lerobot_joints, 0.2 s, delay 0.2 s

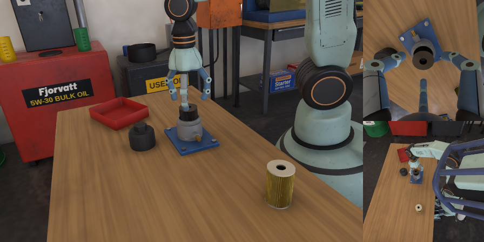R joints 33 -7 121 7 57 -154, 277 -174 132, 0 0 -100, -47 88 0, 82, tips 0 -49 146, 43 25 147, -43 25 147. Torso joints 182. Base. Camera 575 506 427, -33 -83 -44, -91 41 -8
{"j1.pos": 32.8, "j2.pos": -7.5, "j3.pos": 121.4, "j4.pos": 6.8, "j5.pos": 57.0, "j6.pos": -154.3, "grip.pos": 58, "thumb_x.pos": 0.0, "thumb_y.pos": -48.9, "thumb_z.pos": 146.5, "index_x.pos": 42.7, "index_y.pos": 24.7, "index_z.pos": 146.8, "middle_x.pos": -42.9, "middle_y.pos": 24.7, "middle_z.pos": 146.7, "t1.pos": 182.5, "forward.pos": 0.0, "left.pos": 0.0, "turn_left.pos": 0.0}

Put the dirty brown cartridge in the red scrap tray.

{"j1.pos": 32.3, "j2.pos": -5.2, "j3.pos": 124.1, "j4.pos": 7.1, "j5.pos": 52.0, "j6.pos": -154.6, "grip.pos": 33, "thumb_x.pos": 0.0, "thumb_y.pos": -32.2, "thumb_z.pos": 146.5, "index_x.pos": 28.5, "index_y.pos": 16.5, "index_z.pos": 146.8, "middle_x.pos": -28.8, "middle_y.pos": 16.6, "middle_z.pos": 146.8, "t1.pos": 182.5, "forward.pos": 0.0, "left.pos": 0.0, "turn_left.pos": 0.0}
